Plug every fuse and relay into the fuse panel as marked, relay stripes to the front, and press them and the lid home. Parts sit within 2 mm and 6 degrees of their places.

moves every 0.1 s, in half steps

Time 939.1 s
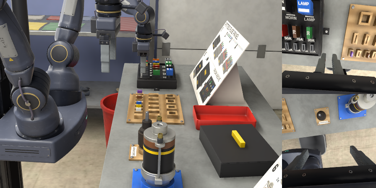C521 R481578507500600500493500400110e404532514 L505628643500600500498500400016e441532671

L491500390
L490498388
L490498388
L491498386
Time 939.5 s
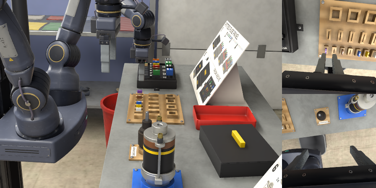C521 R481578507500600500493500400110e404532514 L504628622500600500498500400016e450532665

L491500386
L489506390
L490512394
L492524408
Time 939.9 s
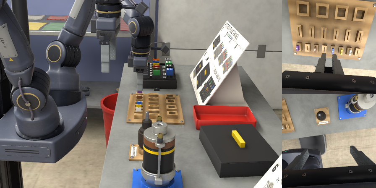C521 R481578507500600500493500400110e404532514 L502629595500600500498500400016e460534653

L492536430
L494546456
L497548481
L499538497
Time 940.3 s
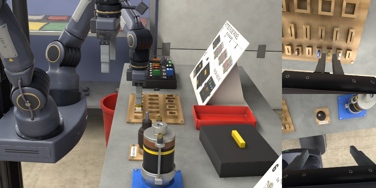C521 R481578507500600500493500400110e404532514 L501638587500600500498500400016e467537643

L499524502
L498512504
hold
L497498501
hold
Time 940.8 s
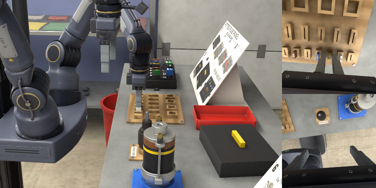C521 R481578507500600500493500400110e404532514 L501642587500600500498500400016e468538643

hold
hold
L499500502500500500484
hold
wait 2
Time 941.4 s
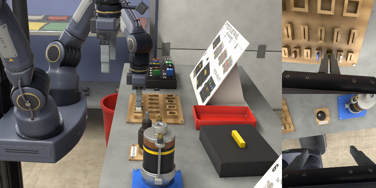C521 R481578507500600500493500400110e404532514 L502642587500600500498500400004e469538642

hold
hold
L497488501e501500509
L497470501
L499452513
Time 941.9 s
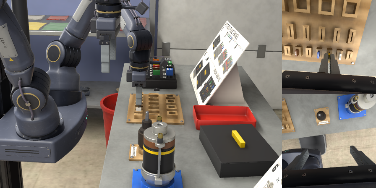C521 R481578507500600500493500400110e404532514 L501638587500600500498500400004e468538644

L500438530
L503442555
L505458582
L506476600
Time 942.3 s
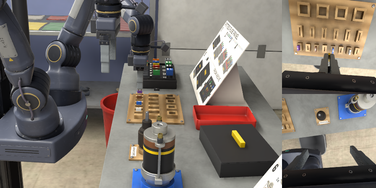C521 R481578507500600500493500400110e404532514 L502627601500600499498499400004e459534654

L506488606
L506496606
L507498609
L507498609
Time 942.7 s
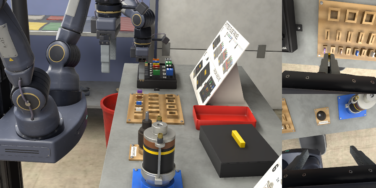C521 R481578507500600500493500400110e404532514 L504626624500600499498499400004e450532665

L506498606
L505500608
L506500606
L506500606
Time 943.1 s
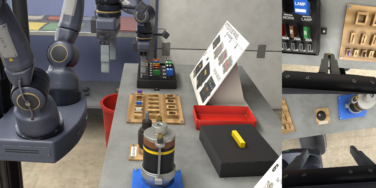C521 R481578507500600500493500400110e404532514 L505627643500600499498499400004e442532671

L507498609
L508498607
L507500604
L504502595
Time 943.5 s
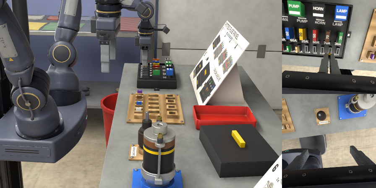C521 R481578507500600500493500400110e404532514 L507627669500600499498499400004e438532673

L504502586
L503506571
L502510557
L502514538
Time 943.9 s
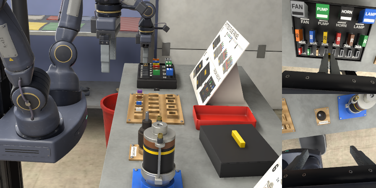C521 R481578507500600500493500400110e404532514 L508628683500600500498500400004e439533674

L501516520
L498512504
L498506499
hold
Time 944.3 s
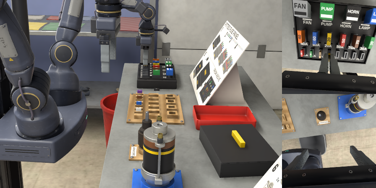C521 R481578507500600500493500400110e404532514 L508631684500600500498500400004e441533675

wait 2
L498500499
L498504499
L498508499
L498510499
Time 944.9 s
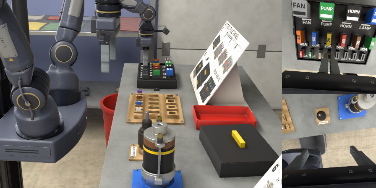C521 R481578507500600500493500400110e404532514 L508632684500600500498500400004e442533675

L498512499
L497516501
L497516501
L497516501
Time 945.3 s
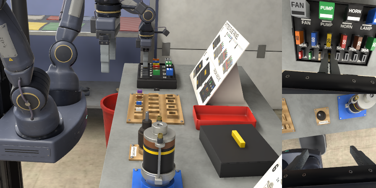C521 R481578507500600500493500400110e404532514 L509633684500600500498500400004e443534675

hold
hold
L497504501
L496498500
hold
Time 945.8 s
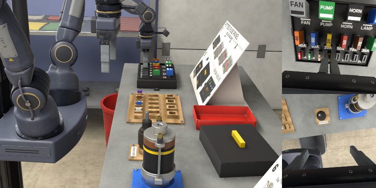C521 R481578507500600500493500400110e404532514 L509634684500600500498500400004e443534675

hold
hold
L497496501500500500512
hold
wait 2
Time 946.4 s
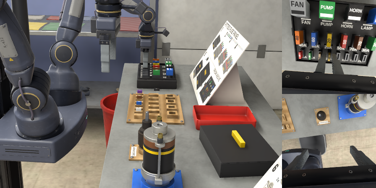C521 R481578507500600500493500400110e404532514 L508634684500600500498500400015e442534675

L498498499
hold
L499490497
L497472497
L496466479
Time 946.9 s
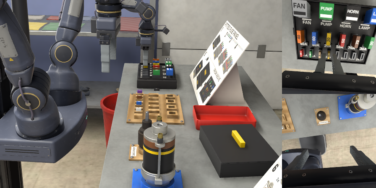C521 R481578507500600500493500400110e404532514 L508630683500600500498500400016e441533675

L492474447
L490486420
L488492404
L487496395
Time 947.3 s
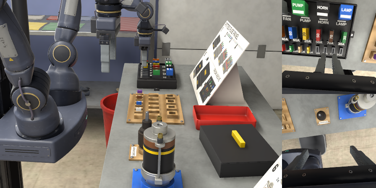C521 R481578507500600500493500400110e404532514 L507627666500600500498500400016e438532673

L486498397
L487500395
L486500397
L487506395
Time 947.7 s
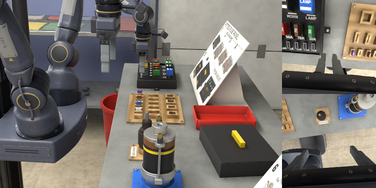C521 R481578507500600500493500400110e404532514 L504627643500600500498500400016e440532671

L487512400
L490524414
L490536431
L492544456
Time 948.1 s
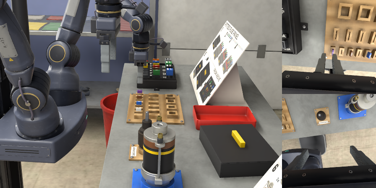C521 R481578507500600500493500400110e404532514 L503632628500600500498500400016e449532666

L496546479
L499540493
L498528499
L497516501
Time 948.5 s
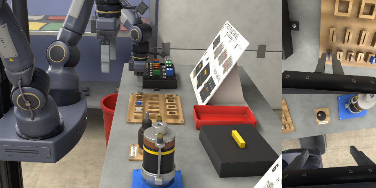C521 R481578507500600500493500400110e404532514 L502641625500600500498500400016e455534664

hold
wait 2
L500500500500500500484
hold
L497500501
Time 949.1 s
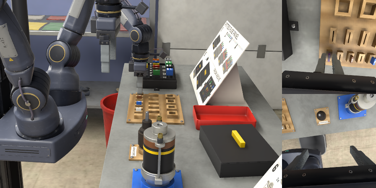C521 R481578507500600500493500400110e404532514 L502642625500600500498500400016e455534664

hold
L497498501
hold
L497488501
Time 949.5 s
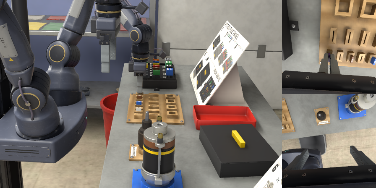C521 R481578507500600500493500400110e404532514 L502642625500600500498500400004e455534664

L497470501
L499450513
L502436531
L506442559
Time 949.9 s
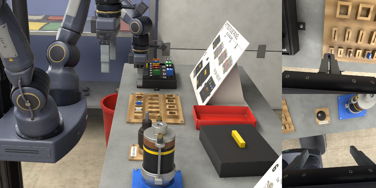C521 R481578507500600500493500400110e404532514 L503633628500600500498500400004e448532666

L509458584
L510476602
L511488610
L513496611
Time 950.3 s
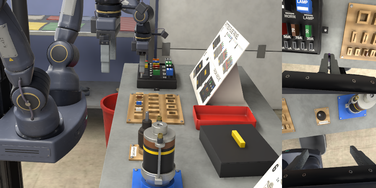C521 R481578507500600500493500400110e404532514 L505626648500600499498499400004e439531671

L512498607
L509500599
L508502590
L507506572
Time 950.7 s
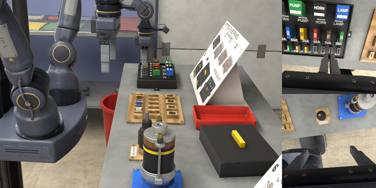C521 R481578507500600500493500400110e404532514 L507627669500600499498499400004e438532673

L506510559
L503514540
L501518520
L498514504
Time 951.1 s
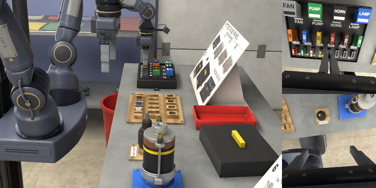C521 R481578507500600500493500400110e404532514 L508630678500600500498500400004e440533674

L498506499
L498500499
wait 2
L498502499
L498506499
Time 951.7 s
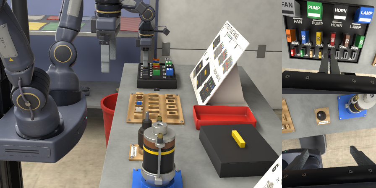C521 R481578507500600500493500400110e404532514 L508631678500600500498500400004e441533674

L498508499
L497510501
L497512501
L497516501
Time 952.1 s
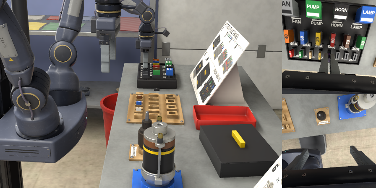C521 R481578507500600500493500400110e404532514 L508633678500600500498500400004e442533674

L497516501
L497516501
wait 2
L497504501
L497498501
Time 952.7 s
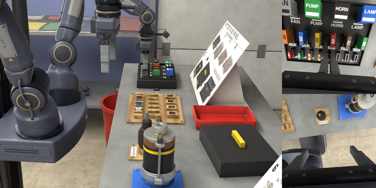C521 R481578507500600500493500400110e404532514 L508634678500600500498500400004e442533674

hold
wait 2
L497498501500500500512
hold
hold
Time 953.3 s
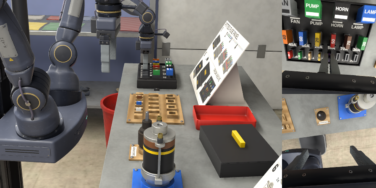C521 R481578507500600500493500400110e404532514 L508634678500600500498500400004e442533674

hold
L498498499
hold
L499488497
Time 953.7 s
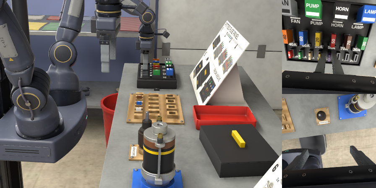C521 R481578507500600500493500400110e404532514 L508634678500600500498500400016e442533674

L497472497
L497466477
L492474445
L490484418
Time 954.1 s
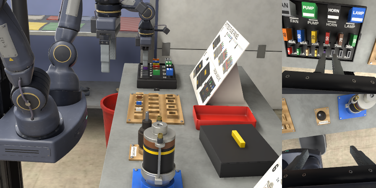C521 R481578507500600500493500400110e404532514 L508628672500600500498500400016e439532673

L491492401
L490498398
L490498394
L489498396
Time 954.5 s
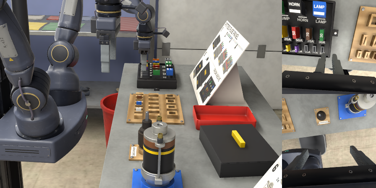C521 R481578507500600500493500400110e404532514 L506627654500600500498500400016e440532671

L490498394
L490500394
L489500396
L489500396
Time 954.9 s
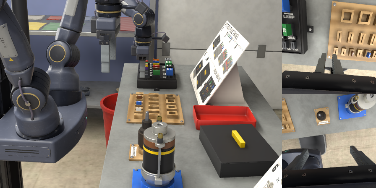C521 R481578507500600500493500400110e404532514 L505627631500600500498500400016e447532667

L490500392
L491504397e548508462
L488510402e548512457
L491522412
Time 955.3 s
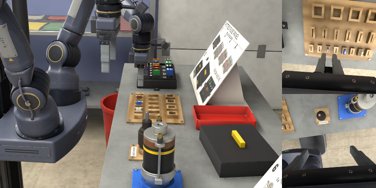C521 R481578507500600500493500400110e404532514 L503628609500600500498500400016e457533658

L491534427
L495542455
L497544481
L498540495
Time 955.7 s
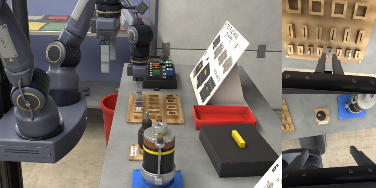C521 R481578507500600500493500400110e404532514 L502637595500600500498500400016e465536649

L497528501
L497518501
hold
hold
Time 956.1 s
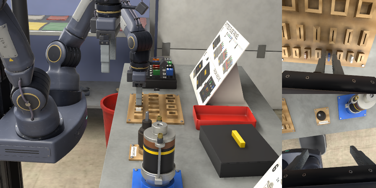C521 R481578507500600500493500400110e404532514 L502642595500600500498500400016e467537648

hold
L499500502500500500484
hold
hold
hold
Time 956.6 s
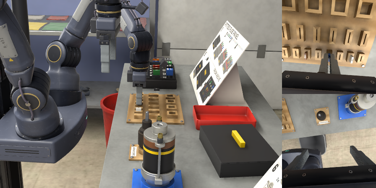C521 R481578507500600500493500400110e404532514 L502642595500600500498500400004e467537648

L497498501
hold
L497488501
L499470502
